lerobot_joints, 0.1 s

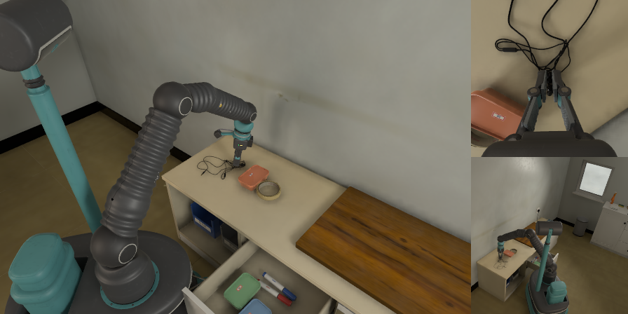R joints -51 38 89 11 60 49, 407 485 426, -19 2 -98, 8 100 0, 8. Torso joints 89. Camera 399 -596 1282, 0 79 -61, 100 -4 -4
{"j1.pos": -50.9, "j2.pos": 38.0, "j3.pos": 88.6, "j4.pos": 10.6, "j5.pos": 60.1, "j6.pos": 49.4, "grip.pos": 8, "t1.pos": 89.0}

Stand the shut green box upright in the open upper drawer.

{"j1.pos": -49.7, "j2.pos": 38.6, "j3.pos": 88.1, "j4.pos": 14.1, "j5.pos": 60.8, "j6.pos": 53.3, "grip.pos": 0, "t1.pos": 89.0}
